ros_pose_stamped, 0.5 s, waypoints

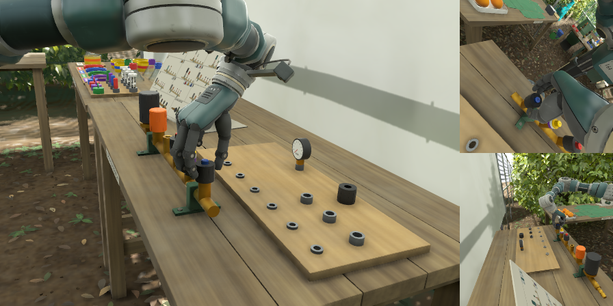R 434 -223 106, -1 0 -100, -98 -18 1, 42, tips 15 18 124, 24 75 125, 7 75 125, -10 40 66, -21 40 59. Base. Camera 143 -802 369, 48 81 -34, 87 -49 4
pose: {position: {x: 0.4342, y: -0.2225, z: 0.1063}, orientation: {x: 0.769, y: -0.639, z: -0.006, w: 0.004}}
gripper: {position: 0.0416}
thumb: {thumb_x: 0.0150, thumb_y: 0.0184, thumb_z: 0.1245}
index: {index_x: 0.0235, index_y: 0.0750, index_z: 0.1253}
middle: {middle_x: 0.0068, middle_y: 0.0750, middle_z: 0.1251}
ring: {ring_x: -0.0101, ring_y: 0.0403, ring_z: 0.0662}
little: {little_x: -0.0213, little_y: 0.0399, little_z: 0.0588}
base: {forward: 0.0000, left: 0.0000, turn_left: 0.000}

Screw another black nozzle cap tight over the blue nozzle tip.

pose: {position: {x: 0.4358, y: -0.2250, z: 0.1068}, orientation: {x: 0.992, y: -0.124, z: -0.003, w: 0.002}}
gripper: {position: 0.0420}
thumb: {thumb_x: 0.0149, thumb_y: 0.0185, thumb_z: 0.1245}
index: {index_x: 0.0235, index_y: 0.0743, index_z: 0.1252}
middle: {middle_x: 0.0068, middle_y: 0.0753, middle_z: 0.1250}
ring: {ring_x: -0.0102, ring_y: 0.0402, ring_z: 0.0655}
little: {little_x: -0.0210, little_y: 0.0397, little_z: 0.0593}
base: {forward: 0.0002, left: 0.0000, turn_left: 0.000}
